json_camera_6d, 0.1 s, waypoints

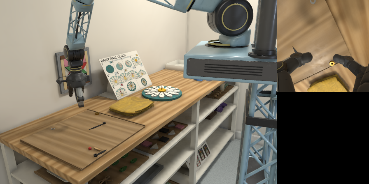R -314 62 1334, 2 94 35, -36 -32 88, 52, tips 0 -39 161, 30 124 157, 0 37 163, -30 125 157. Base. Camera 583, -3 -95 -32
{"arm": {"position": [-0.314, 0.062, 1.334], "rotation": [-0.934, 0.140, -0.330, -0.358, -0.316, 0.879], "gripper": 0.052, "thumb": [0.000, -0.039, 0.161], "index": [0.030, 0.124, 0.157], "middle": [0.000, 0.037, 0.163], "ring": [-0.030, 0.125, 0.157]}, "base": [0.000, 0.000, 0.000]}

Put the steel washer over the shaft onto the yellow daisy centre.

{"arm": {"position": [-0.369, 0.077, 1.300], "rotation": [-0.942, 0.129, -0.310, -0.335, -0.323, 0.885], "gripper": 0.052, "thumb": [0.000, -0.038, 0.160], "index": [0.030, 0.124, 0.157], "middle": [0.000, 0.037, 0.163], "ring": [-0.030, 0.126, 0.156]}, "base": [0.000, 0.000, 0.000]}
